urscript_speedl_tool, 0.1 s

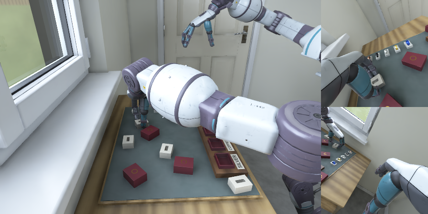R 200 187 1143, 0 100 0, -100 0 -5, 119, tips 21 -14 152, 30 130 154, 6 130 155. L -83 410 729, 0 100 0, 33 0 -94, 35, tips 22 -29 153, 33 -85 154, 9 -84 155. Base. Camera 452, -1 44 90, 100 1 0

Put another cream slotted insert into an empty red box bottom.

speedl(in_tool([0.000, 0.000, 0.000, 0.00, 0.00, 0.00]), a=5) # right
rq_move(0) # right
set_thumb([0.000, 0.000, 0.000]) # right
set_index([0.000, 0.000, 0.000]) # right
set_middle([0.000, 0.000, 0.000]) # right
speedl(in_tool([0.003, 0.006, -0.041, 0.00, 0.00, 0.00]), a=5) # left
rq_move(218) # left
set_thumb([0.005, -0.047, -0.015]) # left
set_index([0.002, 0.025, -0.006]) # left
set_middle([-0.001, 0.021, -0.006]) # left
set_base([0.000, 0.000, 0.00])
